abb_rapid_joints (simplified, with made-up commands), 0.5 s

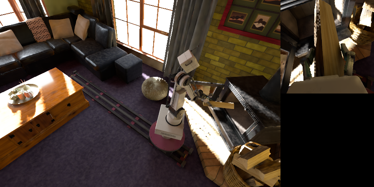R joints -48 -5 146 -42 53 -124, 425 241 295, 80 9 -59, 12 -99 1, 83. Torso joints 9. Base. Camera -82 -1074 1602, -19 68 -71, 96 28 1
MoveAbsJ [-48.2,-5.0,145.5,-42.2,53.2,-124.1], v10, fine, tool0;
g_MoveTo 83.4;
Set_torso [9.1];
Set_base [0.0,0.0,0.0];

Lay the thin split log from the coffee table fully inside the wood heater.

MoveAbsJ [-48.1,-5.0,146.1,-42.8,52.3,-123.3], v80, fine, tool0;
g_MoveTo 73.8;
Set_base [3.0,-0.3,4.1];
